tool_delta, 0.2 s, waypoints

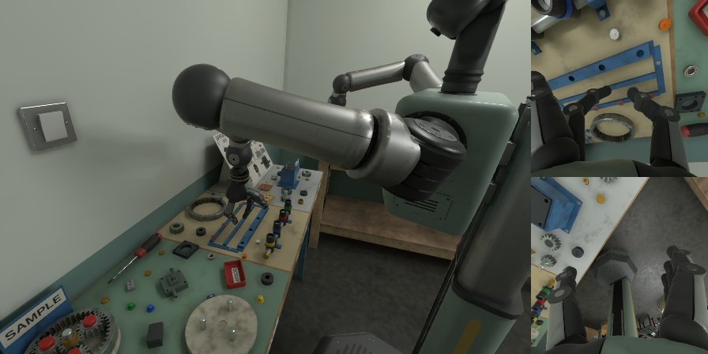R 309 378 1098, 1 100 1, 92 -1 38, 126, tips 0 -75 145, 23 74 147, 0 74 147, -23 74 147. L -72 473 703, -1 99 10, -70 6 -72, 23, tips 0 21 145, 23 -101 130, 0 -20 147, -23 -100 131. Base. Camera 553, 1 42 91, 100 -3 0

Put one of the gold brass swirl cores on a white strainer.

R500500500500500501500 L491561507500500497499t500500500i500499499m500500500r500498497 B499500500
